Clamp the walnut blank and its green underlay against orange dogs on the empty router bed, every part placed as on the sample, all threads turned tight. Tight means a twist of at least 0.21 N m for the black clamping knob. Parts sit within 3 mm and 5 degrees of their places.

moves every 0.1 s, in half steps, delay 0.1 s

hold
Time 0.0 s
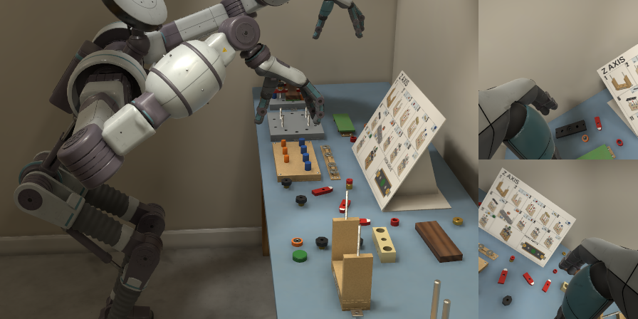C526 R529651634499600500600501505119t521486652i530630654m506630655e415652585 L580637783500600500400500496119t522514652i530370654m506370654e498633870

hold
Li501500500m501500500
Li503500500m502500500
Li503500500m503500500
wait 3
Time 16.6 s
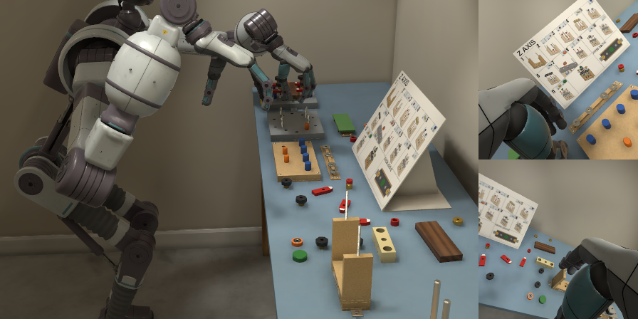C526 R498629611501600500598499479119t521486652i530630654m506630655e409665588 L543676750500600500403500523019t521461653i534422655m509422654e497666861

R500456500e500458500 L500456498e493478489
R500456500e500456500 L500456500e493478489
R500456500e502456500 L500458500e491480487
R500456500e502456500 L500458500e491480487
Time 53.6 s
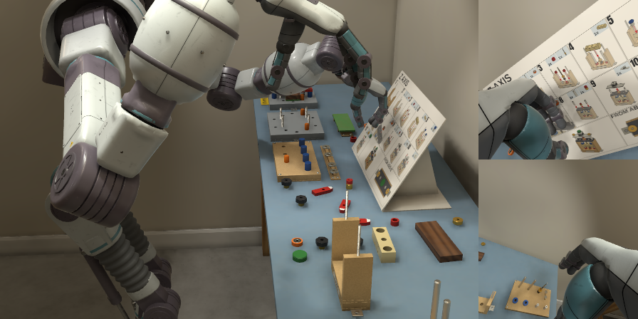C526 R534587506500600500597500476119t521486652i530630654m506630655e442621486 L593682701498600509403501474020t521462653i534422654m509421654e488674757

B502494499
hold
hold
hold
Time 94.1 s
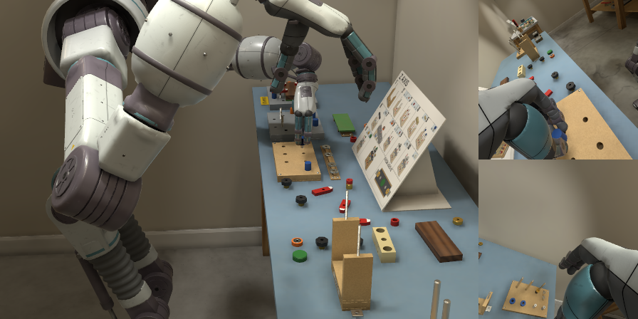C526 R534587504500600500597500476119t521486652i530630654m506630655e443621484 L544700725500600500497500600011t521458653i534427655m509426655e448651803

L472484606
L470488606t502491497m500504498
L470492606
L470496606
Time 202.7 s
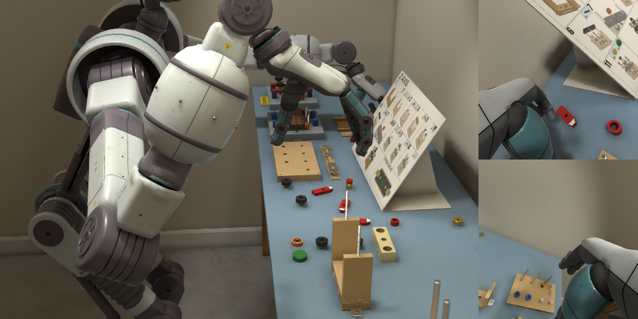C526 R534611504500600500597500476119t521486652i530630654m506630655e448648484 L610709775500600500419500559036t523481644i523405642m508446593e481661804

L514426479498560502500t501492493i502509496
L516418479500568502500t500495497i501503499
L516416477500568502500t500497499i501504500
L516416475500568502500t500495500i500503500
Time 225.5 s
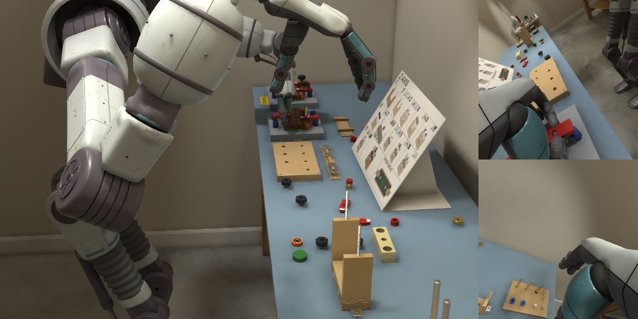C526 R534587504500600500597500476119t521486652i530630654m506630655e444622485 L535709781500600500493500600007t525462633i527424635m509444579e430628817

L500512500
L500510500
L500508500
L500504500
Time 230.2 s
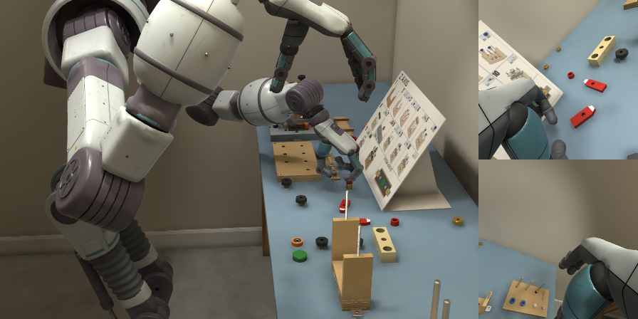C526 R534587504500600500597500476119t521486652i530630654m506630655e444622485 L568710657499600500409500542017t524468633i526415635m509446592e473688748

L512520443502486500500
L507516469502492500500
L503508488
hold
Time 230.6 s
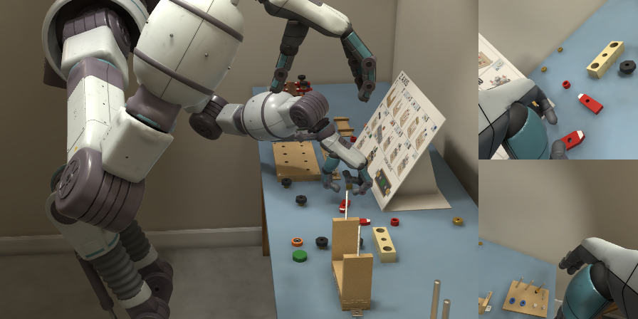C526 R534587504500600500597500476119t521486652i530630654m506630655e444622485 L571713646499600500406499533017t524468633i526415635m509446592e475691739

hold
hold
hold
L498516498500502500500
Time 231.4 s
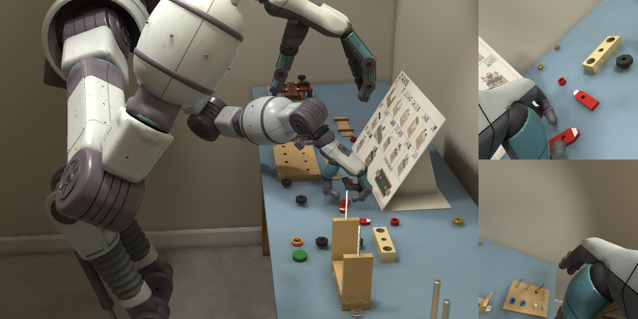C526 R534587504500600500597500476119t521486652i530630654m506630655e444622485 L570720646500600500406500535017t524468633i526415635m509446592e472692739

L500524500
L500514500
hold
L498506500
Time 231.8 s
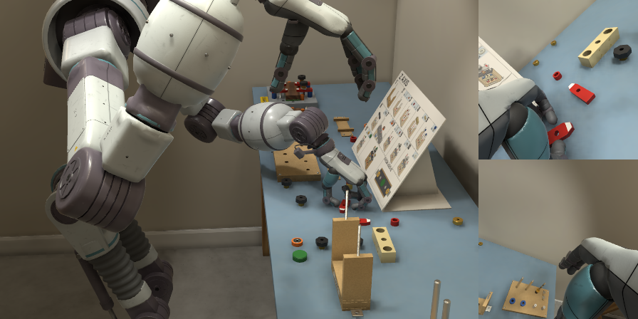C526 R534587504500600500597500476119t521486652i530630654m506630655e444622485 L570724646500600500406500535017t524468633i526416635m509446592e471693739

hold
hold
Lt500497500i500503501
Lt500495500i500504501
Li500504501
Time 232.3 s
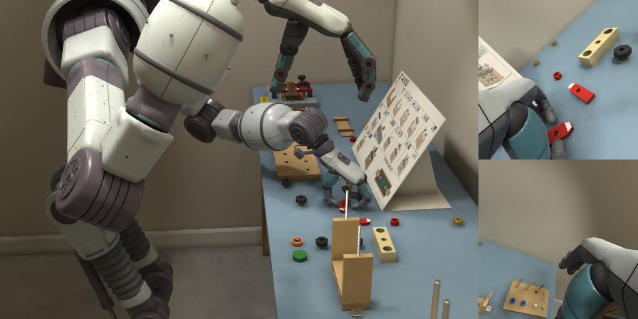C526 R534587504500600500597500476119t521486652i530630654m506630655e444622485 L570724646500600500406500535013t524465634i526418635m509446592e470693739

Li501504501
Li501504501
Lt499499500i500504501
Lt500498500i500504501
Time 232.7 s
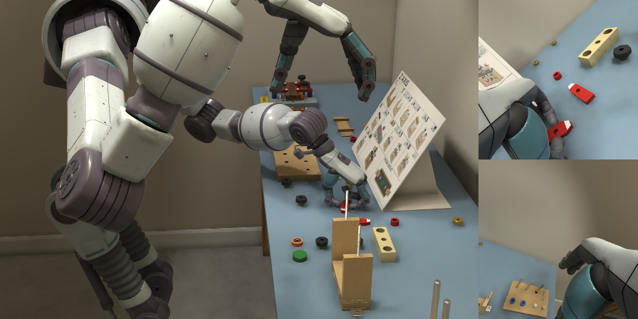C526 R534587504500600500597500476119t521486652i530630654m506630655e444622485 L570724646500600500406500535008t524463634i527422635m509446592e470693739

Lt500501499i499500500
Lt500499498i500501499m500500498
Lt501496497i501503498m500501496
Lt501496498
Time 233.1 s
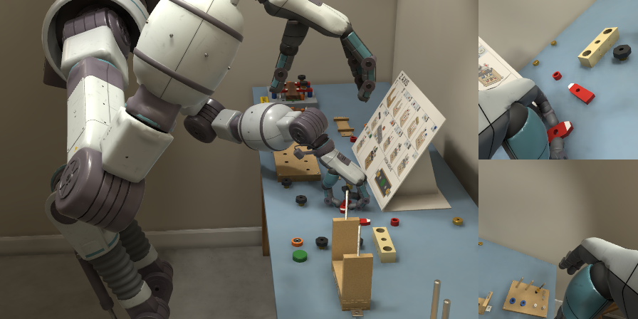C526 R534587504500600500597500476119t521486652i530630654m506630655e444622485 L570724646500600500406500535008t524462632i527423634m509446590e470693739

Lt501496499i501504499m500500496
Lm500500496
Lm500500496
Lt500496499i500505499m500500496
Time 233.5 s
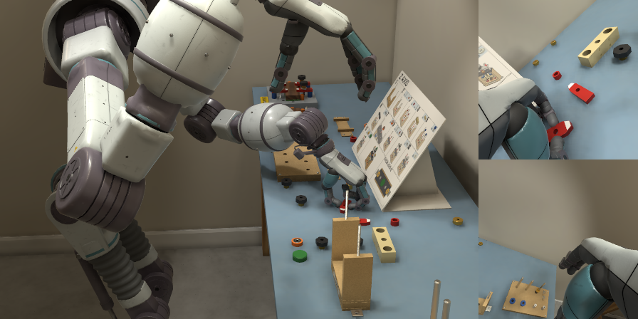C526 R534587504500600500597500476119t521486652i530630654m506630655e444622485 L570724646500600500406500535007t525462632i527424634m509447585e470693739

L500494502m500500496
L499480506500502500500m500500496
L500466520500504500500e510484525
L498462540500508500500t501495499m500499498
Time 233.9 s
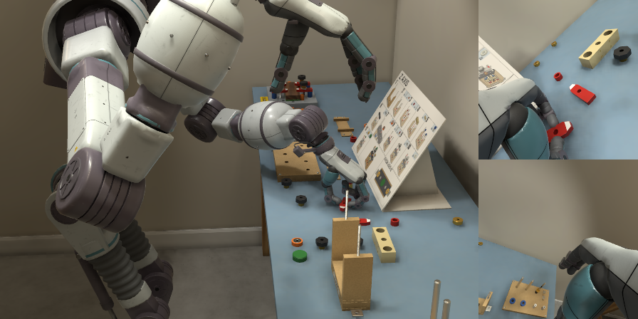C526 R534587504500600500597500476119t521486652i530630654m506630655e444622485 L570721647500600500407500536006t524462632i527424635m509447580e471692741

L496466564500514500500
L494474588500520502500
L494476604500522502500i501505498m500498499
L493480610498524502500
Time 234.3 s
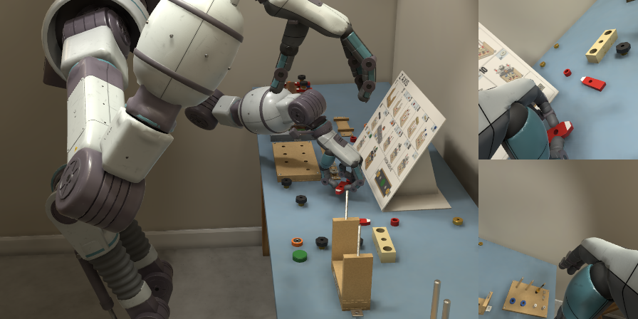C526 R534587504500600500597500476119t521486652i530630654m506630655e444622485 L569714664500600500412500548007t525462633i527424635m509445579e469685758

L491486610498524502500
L491484610500524500500
L493482610500522500500
L493482610500524502500
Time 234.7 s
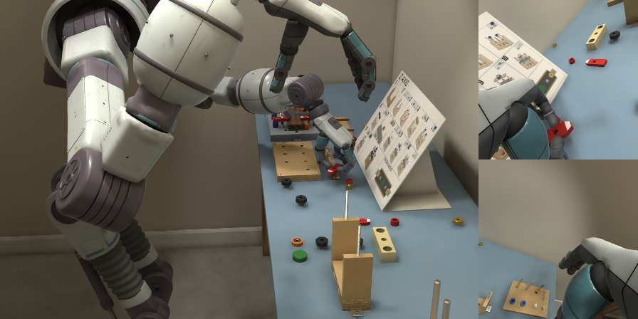C526 R534587504500600500597500476119t521486652i530630654m506630655e444622485 L567711686501600500421500562008t525462633i527424635m509444579e463674778

L493484610500524502500
L491486610498524502500
L491488610498522502500
L493488612500524502500
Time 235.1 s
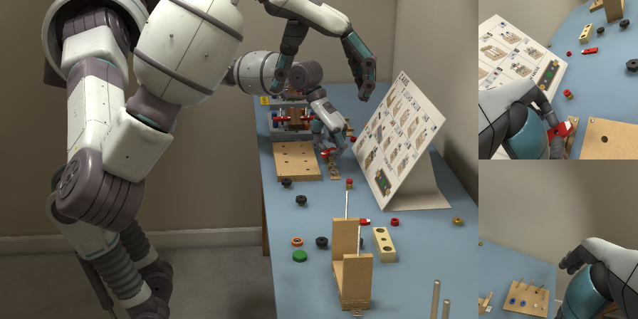C526 R534587504500600500597500476119t521486652i530630654m506630655e444622485 L565708708501600500433501574008t525462633i527424635m509444579e457661794

L493488610500524502500
L493488610500524502500
L491490610500524502500
L491490610500524502500
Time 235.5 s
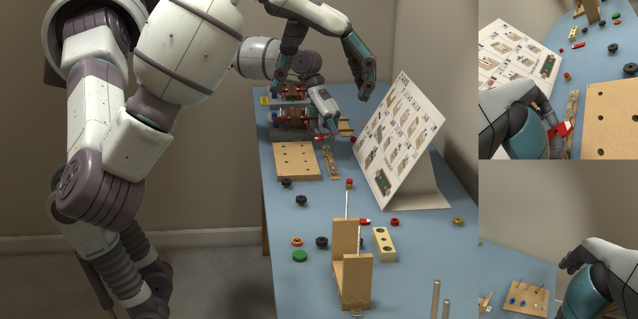C526 R534587504500600500597500476119t521486652i530630654m506630655e444622485 L563705731500600500447500585008t525462633i527424635m509444579e451649804

L491492610500522502500
L491494610500522500500
L492494608500524500500
L492494608500524502500
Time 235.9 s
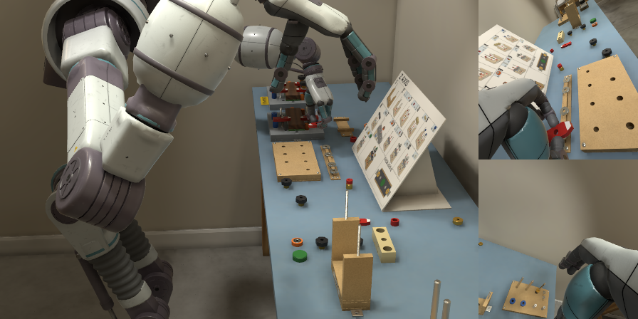C526 R534587504500600500597500476119t521486652i530630654m506630655e444622485 L561704753501600499462501592008t525462633i527424635m509444579e447642809

L492496608502524502500
L491498610502524502500
L491500610502524502500
L491500610502524502500e518484504
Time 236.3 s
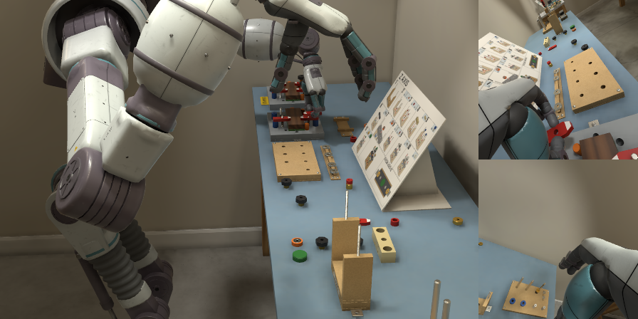C526 R534587504500600500597500476119t521486652i530630654m506630655e444622485 L559703776500600499478501598008t525462633i527424635m509444579e448639810

L494502604502524500500e522486500
L493506598502522502500e524492496
L494508582502518502500
L496510560502512502500
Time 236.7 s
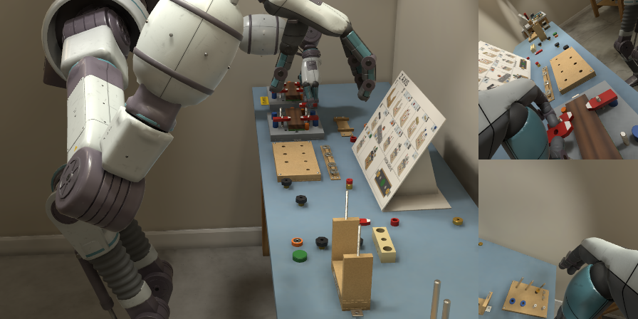C526 R534587504500600500597500476119t521486652i530630654m506630655e444622485 L558704796500600499493501600008t525462633i527424635m509444579e452637810

L499508534502508502500
L499504514
hold
L500500500504500500500
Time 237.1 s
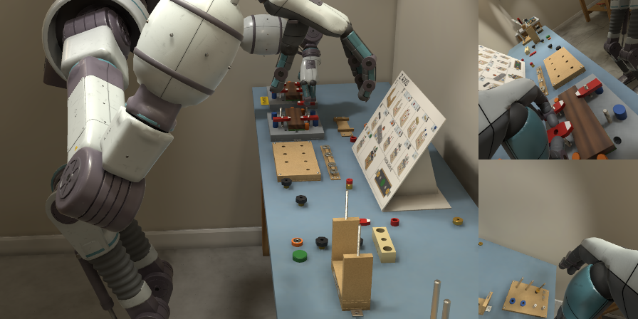C526 R534587504500600500597500476119t521486652i530630654m506630655e444622485 L557705801500600499497501600008t525462633i527424635m509444579e454637809

hold
hold
L504500500500496500500
L506502503500492500500
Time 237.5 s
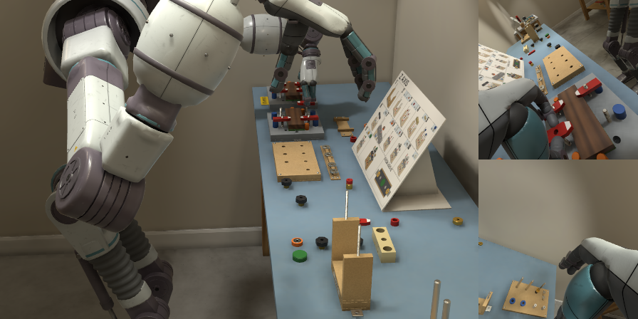C526 R534587504500600500597500476119t521486652i530630654m506630655e444622485 L558705801500600500496500600008t525462633i527424635m509444579e454637809

hold
L502502500
hold
hold
hold
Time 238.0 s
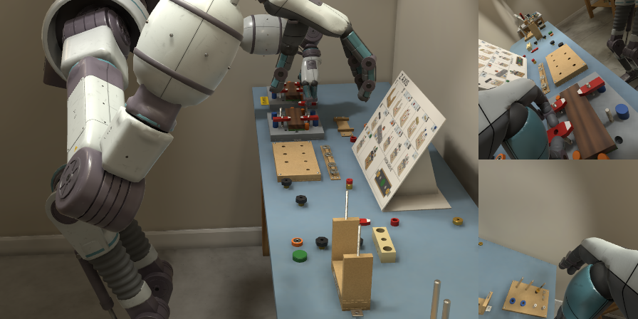C526 R534587504500600500597500476119t521486652i530630654m506630655e444622485 L558705801500600500493500600008t525462633i527424635m509444579e454637809

L500502500
L500508500
L500512500
L500512500
L500510500
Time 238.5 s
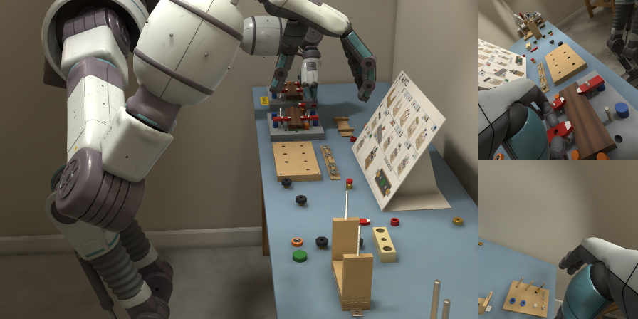C526 R534587504500600500597500476119t521486652i530630654m506630655e444622485 L558707801500600500493500600008t525462633i527424635m509444579e454638809

L498512500
L498514500
L500512500
L500512500
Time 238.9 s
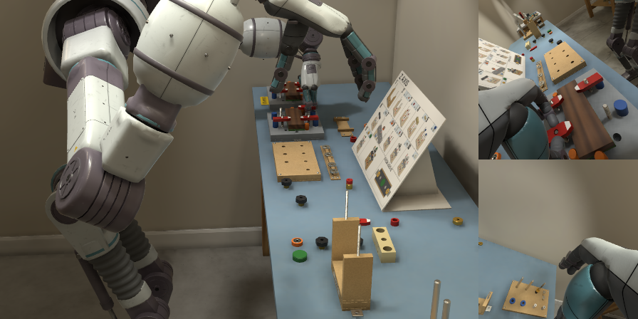C526 R534587504500600500597500476119t521486652i530630654m506630655e444622485 L558709801500600500493500600008t525462633i527424635m509444579e454639808

L500512500
L500512500
L500508500
L500506500
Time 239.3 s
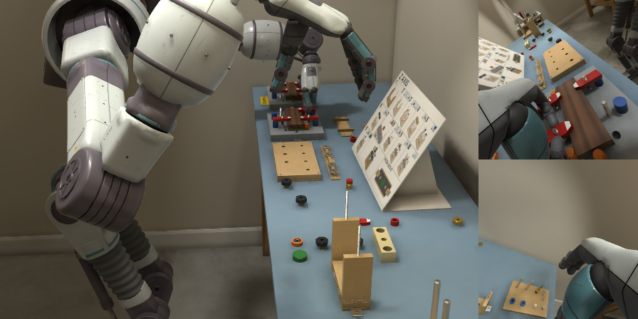C526 R534587504500600500597500476119t521486652i530630654m506630655e444622485 L558712801500600500493500600008t525462633i527424635m509444579e454640808

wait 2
Lt500498499i500503499
Lt500499500i500501500
Lt500501500i500499500
hold
Lt500501500i500499500
Lt500501500i500499500
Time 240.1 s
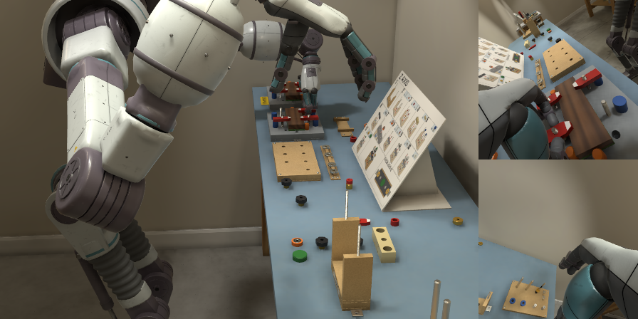C526 R534587504500600500597500476119t521486652i530630654m506630655e444622485 L558712801500600500493500600010t524463633i526423635m509444579e455640807

Lt500505501i499494500m500500501
Lt500506500i499493500m500501506
Lt500503500m500500507
Li500498500m500500507
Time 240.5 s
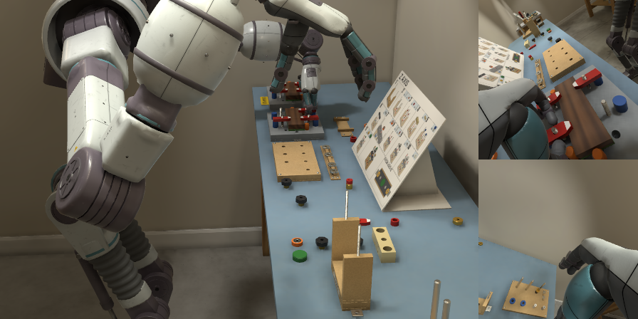C526 R534587504500600500597500476119t521486652i530630654m506630655e444622485 L558712801500600500493500600018t524469633i526416635m509445584e455640807

Lt500499500m500500507
L500498502m500501506
L500490500m500501505
L500474498
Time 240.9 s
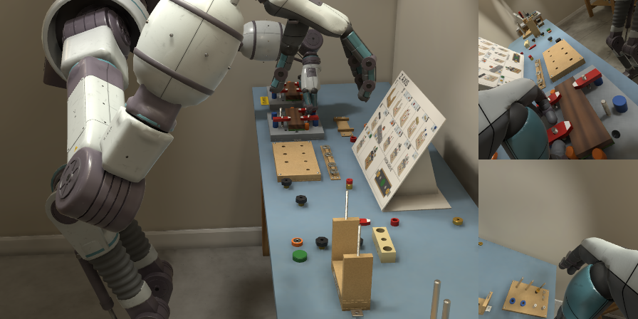C526 R534587504500600500597500476119t521486652i530630654m506630655e444622485 L558711801500600500493500600017t524468633i526416635m509445592e454640808

L501466488
L503468472
L505478446
L507484422e498500500
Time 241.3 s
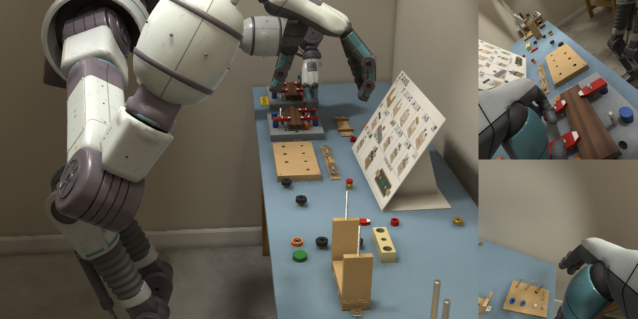C526 R534587504500600500597500476119t521486652i530630654m506630655e444622485 L559705795500600500493499600017t524468633i526416635m509446593e453639809

L509490402498502500500e502506496
L510492394
L511496389498502500500
L513494389
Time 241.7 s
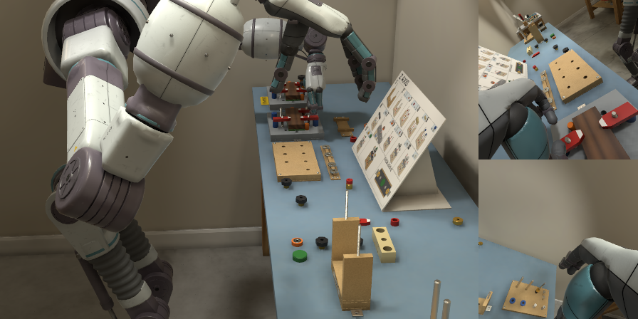C526 R534587504500600500597500476119t521486652i530630654m506630655e444622485 L561703774500600500494500600017t524468633i526416635m509446593e454641807

L511496389500502500500
L509498390500502500500
L511498389
L511500391498502500500e529524475
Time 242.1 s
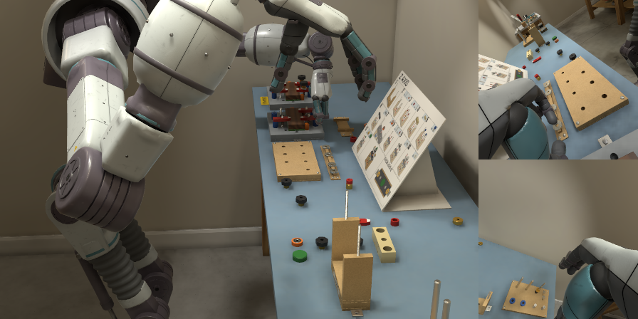C526 R534587504500600500597500476119t521486652i530630654m506630655e444622485 L563703751499600501496499600017t524468633i526416635m509446593e459647802

L511500391
L511500389498502500500
L509502388
L511502389498502498500
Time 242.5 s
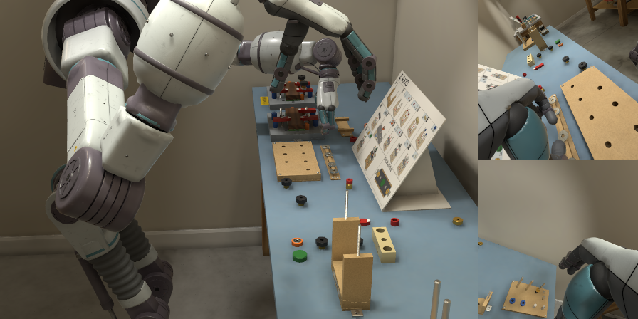C526 R534587504500600500597500476119t521486652i530630654m506630655e444622485 L565703728499600500497500600017t524468633i526416635m509446593e466653795

L511502389500504498500
L509504388
L511502391
L511506391498502500500
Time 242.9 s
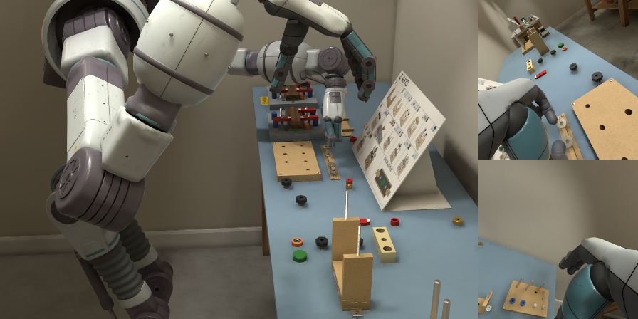C526 R534587504500600500597500476119t521486652i530630654m506630655e444622485 L568704706500600501499499600017t524468633i526416635m509446593e475659785

L511506389
L509506388
L509506390500502500500
L511508391
